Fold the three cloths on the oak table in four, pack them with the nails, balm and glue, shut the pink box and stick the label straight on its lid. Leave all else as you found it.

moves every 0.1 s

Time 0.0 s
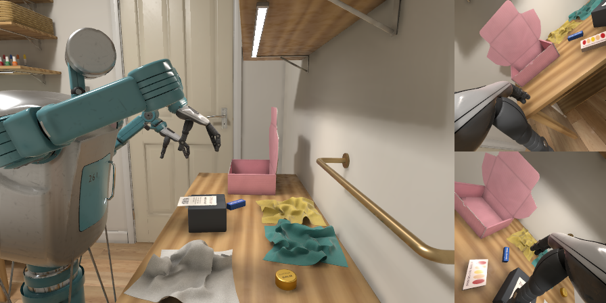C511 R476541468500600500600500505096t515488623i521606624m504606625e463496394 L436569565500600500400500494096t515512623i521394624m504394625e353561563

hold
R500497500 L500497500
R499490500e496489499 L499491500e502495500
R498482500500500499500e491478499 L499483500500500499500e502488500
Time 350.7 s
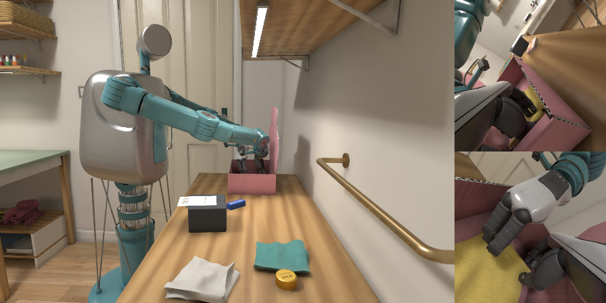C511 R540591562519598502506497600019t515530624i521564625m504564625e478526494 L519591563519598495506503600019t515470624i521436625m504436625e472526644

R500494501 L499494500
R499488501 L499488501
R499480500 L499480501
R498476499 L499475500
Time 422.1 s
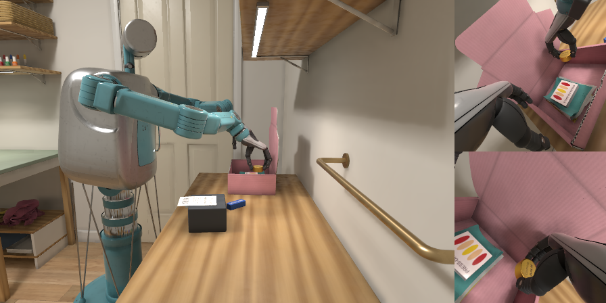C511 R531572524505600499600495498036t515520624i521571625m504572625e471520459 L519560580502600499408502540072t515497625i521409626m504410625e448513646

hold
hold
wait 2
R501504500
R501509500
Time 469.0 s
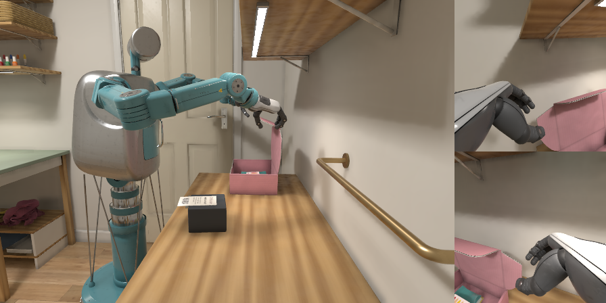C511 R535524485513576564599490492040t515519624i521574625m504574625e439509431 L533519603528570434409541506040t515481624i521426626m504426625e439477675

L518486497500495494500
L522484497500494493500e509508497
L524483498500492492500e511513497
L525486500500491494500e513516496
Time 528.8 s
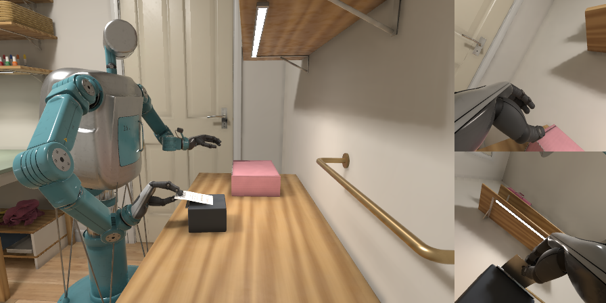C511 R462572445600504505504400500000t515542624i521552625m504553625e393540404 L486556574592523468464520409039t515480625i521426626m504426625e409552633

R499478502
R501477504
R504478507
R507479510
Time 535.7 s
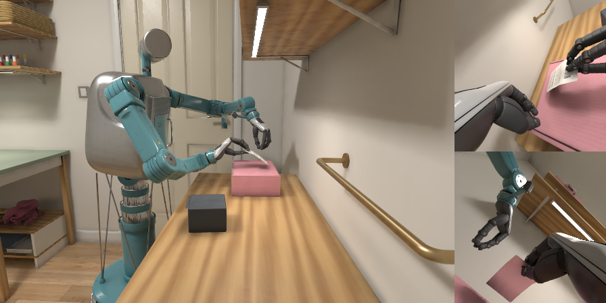C511 R520557538597524495524403498000t515542624i521552626m504553625e444558472 L539557565499600500428499570004t515463625i521444626m504443626e482516643

R503502506500501502500 L506502485501519500500
R503502505 L506503486501518501500
R503502503 L505503487501516501500
R502502502 L503502490501512500500
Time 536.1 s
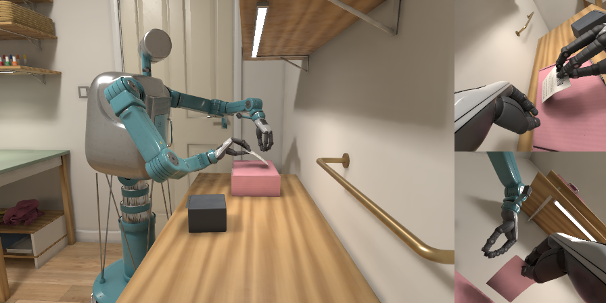C511 R521558540597525494525403498000t515542624i521552626m504553625e445558474 L541558559498600502448497585004t515463625i521444626m504443626e485516635

R501501502 L502501494501508500500
L501501497
hold
L500500500
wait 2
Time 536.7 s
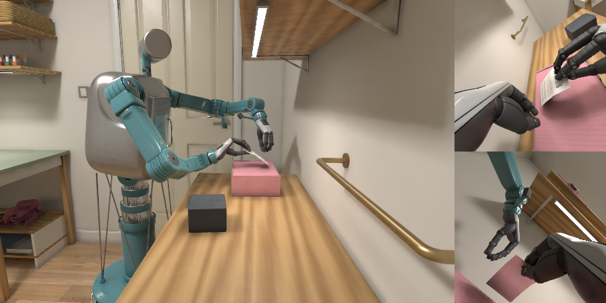C511 R521558540597526494525403498000t515542624i521552626m504553625e445558475 L541559558498600503452497588004t515463625i521444626m504443626e485516632

R500504500 L500501498
R500507500 L500502494
R499510500500499500500 L499504490
R499512500500499501500 L499505487
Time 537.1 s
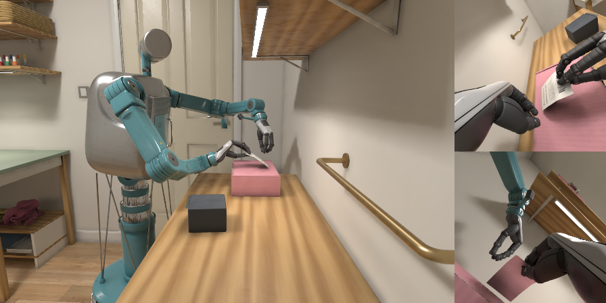C511 R521561540596526495526403498000t515542624i521552626m504553625e445559475 L541560555498600503452497588004t515463625i521444626m504443626e486516630

R499512500500499503500 L499506486
R498510500500500505500 L499506486e502499489
R498508499500500507500 L498506486
R498506500500500508500 L498506486
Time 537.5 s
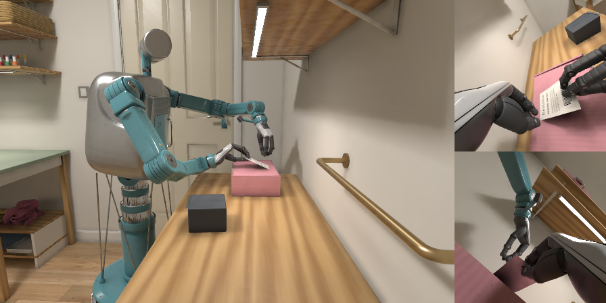C511 R521565540594533495533406498000t515542624i521552626m504553625e443560475 L541562549498600503452496588004t515463625i521444626m504443626e486516626

R498506500501500508500 L497507487
R497507500501500508500 L497507487
R498506500500500508500t502514495i498488495 L498507488
R498504500500500507500 L498507490
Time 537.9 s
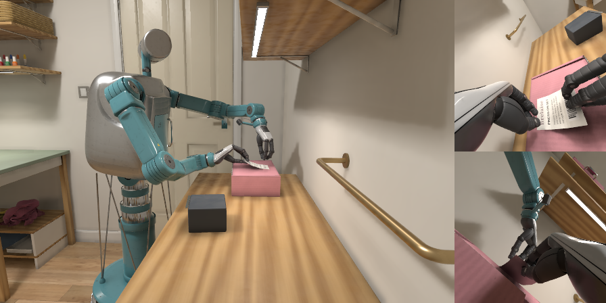C511 R519568540590543495543410498000t515541624i521551626m504553625e442560474 L540565544498600503452497588004t515463625i521444626m504443626e486517621

R498504500500500506500 L498506493
R498503500500500504500 L498504495
hold
hold
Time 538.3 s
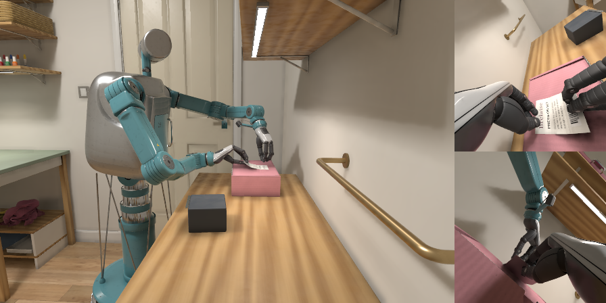C511 R519570540587548495548412498000t515541624i520551626m504552625e441560474 L539567542498600503452497588004t515463625i521444626m504443626e486518619

hold
R500500500 L500504497
L500508493
L500511492
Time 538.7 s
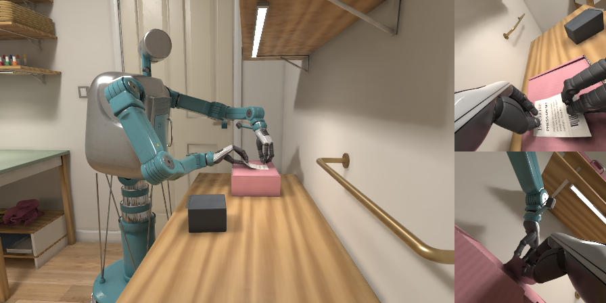C511 R519570540588548495548412498000t515541624i520551626m504552625e441560474 L539569540498600503452497588004t515463625i521444626m504443626e486519618

L499512493
L500511495
L500508496
L500506498
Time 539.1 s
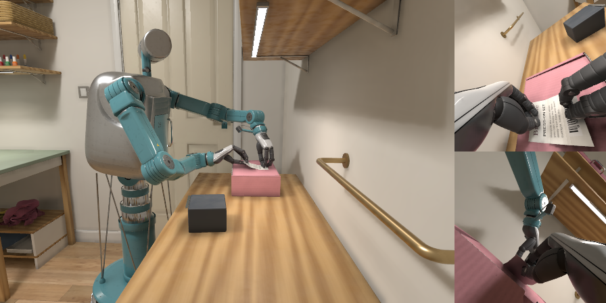C511 R519569540588548495548412498000t515541624i520551626m504552625e441560474 L539572538498600503452497588003t515463625i521445625m504444625e485521615

L499506500i500499500
L499506501
L499507501i501497500
Rm500496499
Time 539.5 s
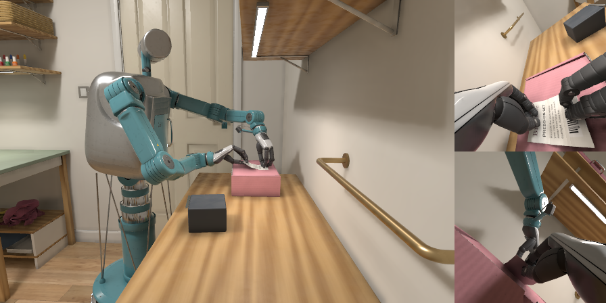C511 R519570540588548495548412498000t515541624i520551626m504552625e441560474 L539572538499600502452497588003t515463625i521445625m504445625e485521615

hold
Li500498501m501498501
hold
hold
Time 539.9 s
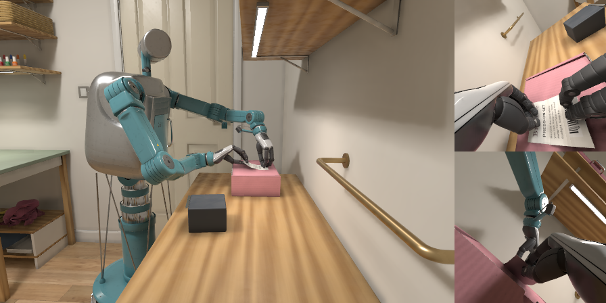C511 R519570540588548495548412498000t515541624i520551626m504552626e441560474 L539572538499600502452497588003t515463625i521444625m505445625e485521615

Rt501508498i500494498m500498499 L500506501t500500499m500497501
Rt501500500i500499500m500499500 L500504501
R500499500t500499500i500501500m500501500 L500503501i500497501
Rt500498500i500502500m500502500 Lm499497501
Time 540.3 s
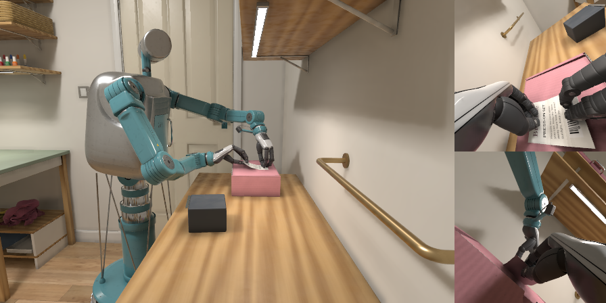C511 R519569540588548495548412498000t515540625i520552626m504553626e441560474 L539572538498600502452497588003t515463624i521444625m505444625e485521615

R500498500t500498500i500503500m500503500 L500502501t500500501
R499498500t500497500i500503500m500503500e502497499
R497498500t500491500i500509500m500508500e502498499
R494498500t500488499i501510500m500509500 Li500497502
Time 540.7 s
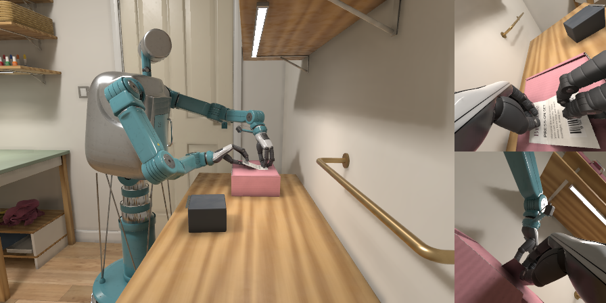C511 R518569540588548495548412498012t515532625i520559626m504559626e442559473 L539572538498600502452497588004t515463625i521444625m504443625e485521615

R491497501t500490499 Lm500499502
R490496501t501493498
R488496501 Lm500500501
R487495501t501499499m500501499 L500503502501500500500i500495501m500499500
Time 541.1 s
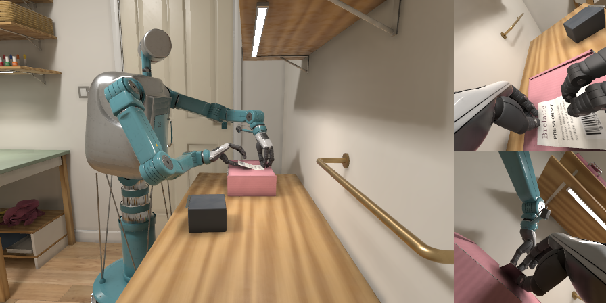C511 R514567540588548495548412498026t515523623i521565626m504564626e440560472 L539572538498600502452497588003t515463625i521445626m504444626e485521615

R487494502t500501500 Lm500499500
R488494502t500502500 Li500496500
R491496501t500503500
R493497500t500503500 L501503501
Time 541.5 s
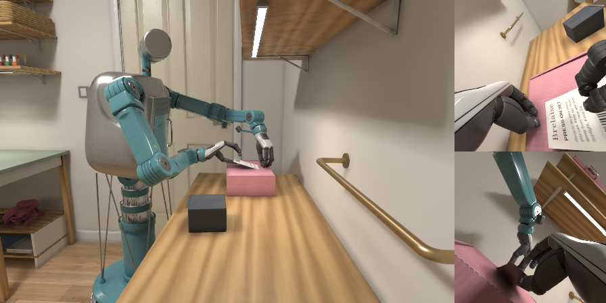C511 R510565541588548495548412498025t516525623i521565626m504565625e439561472 L539572538498600503452497588004t515463625i521443625m504443625e485521615

Rt500503501
Rt500503501 L501503501500500500500
Li500498501
hold
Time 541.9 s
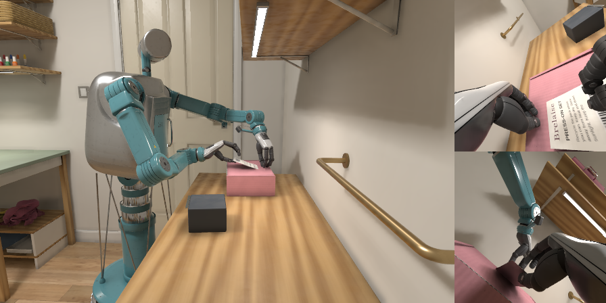C511 R509565541588548495548412498021t516529624i521565626m504565625e438561472 L539572538498600502452497588004t515463625i521443625m504444625e485521615

Rt499501500
hold
L500502502i501498501
Rt499500500 L500499502
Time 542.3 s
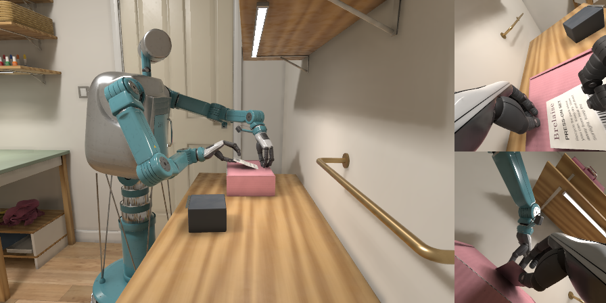C511 R509565541588548495548412498020t515530624i521565626m504565625e438561472 L539572538498600502452497588004t515463625i521443626m504443625e485521615

L500495501
Rt500499500 L500491500
R502500500 L498488500i499501499m500501499
R504500500 L496488501i499502499
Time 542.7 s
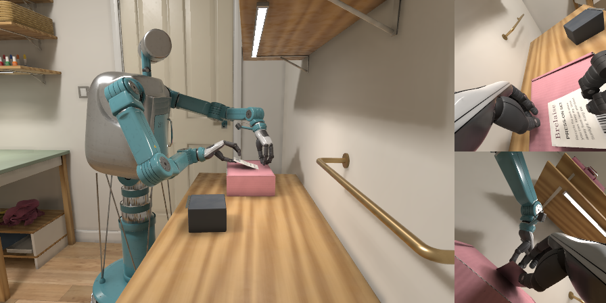C511 R509565541588548495548412498021t515529624i521565626m504565625e438561472 L539569538498600503452497588005t515463625i522442626m504443626e486520616

R505500499t501499501 L495489502
R505500499 L494491502
R506501499 L493494502
R506502499 L492497502e501496507
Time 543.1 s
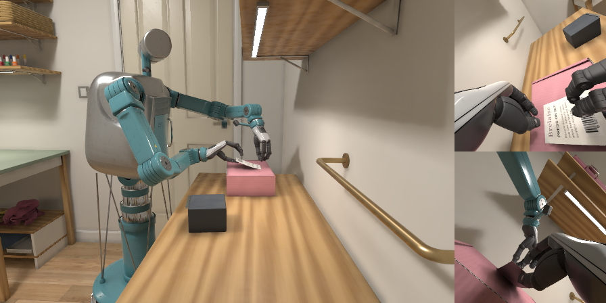C511 R512565540588548495548412498022t515528625i521565626m504565625e439561472 L535565539498600503452497588004t515463625i521444625m504444625e486518619

R505503499 L493499501
R503504499t500500499 L495500501
R501505500 L495502500
R500506500t500500499e502500500 L496503500
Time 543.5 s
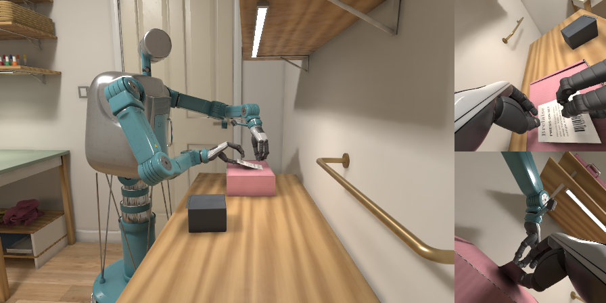C511 R513566540588548495548412498022t515528624i521565626m504565625e439560472 L533565539498600503452497588004t515463625i521444625m504444625e486518621

R499507500 L497503500
R498507500 L498503500
R498506500
R499504500t500501500 L499501500
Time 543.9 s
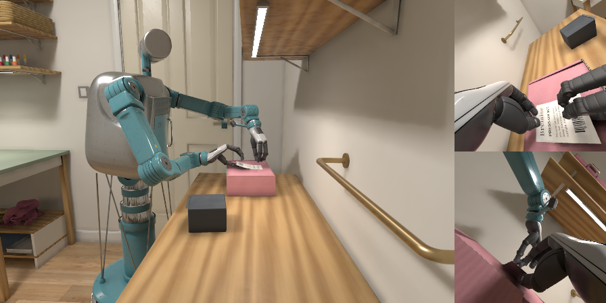C511 R512569540588548495548412498022t515528624i521565626m504565625e439561472 L532566539498600503452497588004t515463625i521444625m504444625e486519621

R499503500 L500501500
hold
hold
hold
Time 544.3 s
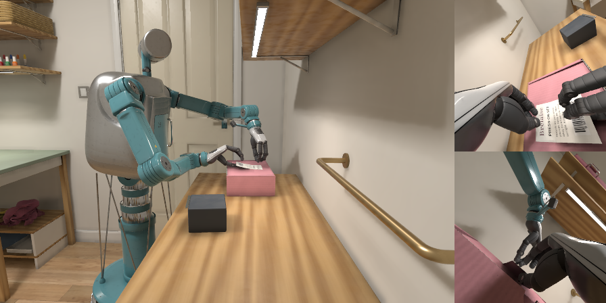C511 R512570540588548495548412498021t515529624i521565626m504565625e439561472 L533566539498600503452497588004t515463625i521444625m504444625e486519621

Rt499500501 L499501500
R500500499500499500500 L499502500
L498504501
R500500498500498500500t499500500 L498505501
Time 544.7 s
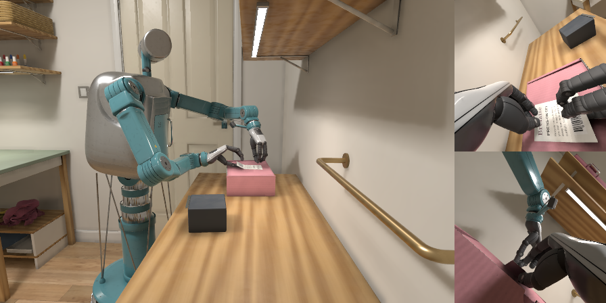C511 R512570540588548496548412498021t515529625i521565626m504565625e439561472 L532567539498600503452497588004t515463625i521444625m504444625e486519622

Rt499499500 L498506500
R501500498500499500500 L498505500
L498504500
Rt499500499 L499503500
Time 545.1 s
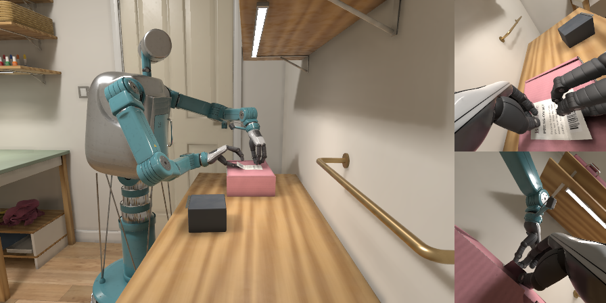C511 R512570539588548498548412499022t515528625i521565626m504565625e439560470 L531569540498600503452497588004t515463625i521444625m504444625e485520622

hold
hold
L500500500
hold
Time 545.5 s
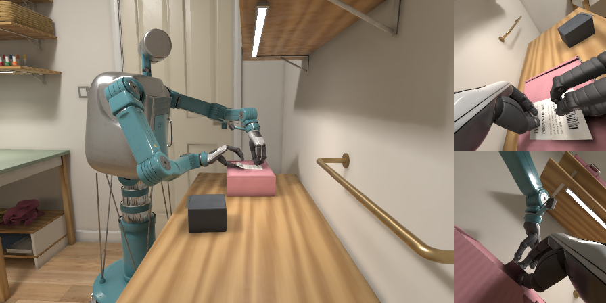C511 R512570539588548498548412499021t515529624i521565626m504565625e439560470 L531570539498600503452497588004t515463625i521444625m504444625e485521622

hold
L497501500
L495502500
L493504499
L494504498
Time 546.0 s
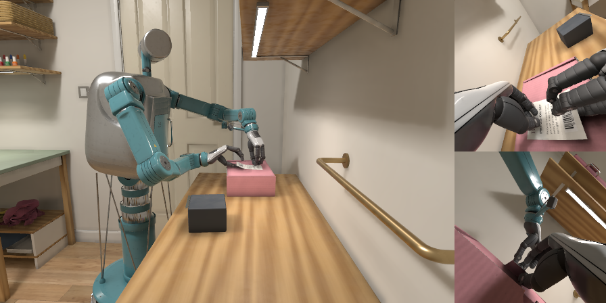C511 R512570539588548498548412499021t515529624i521565626m504565625e439560470 L529571539498600503452497588004t515463625i521444625m504444625e485521623

L495505499
L497505499
L498506500
L499506500
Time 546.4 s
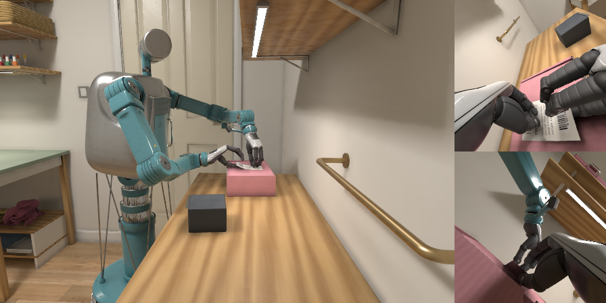C511 R512570539588548498548412499022t515528624i521565626m504565625e439560470 L528572539498600503452497588004t515463625i521444625m504444625e485523623

Rt500500501 L500506500
L500506500
L500507501
Rt501501500 Lt501499499
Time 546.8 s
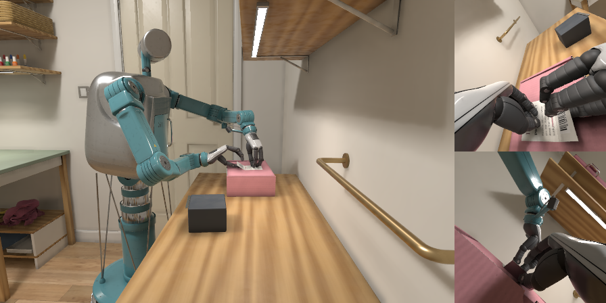C511 R512570539588548498548412499022t514528625i521565626m504565625e439560470 L528572539499600502452497588004t515463625i521445625m504444625e485523623

hold
R500500500
Rt501501499 Li501498501m500499501
Lt500499500i501497501
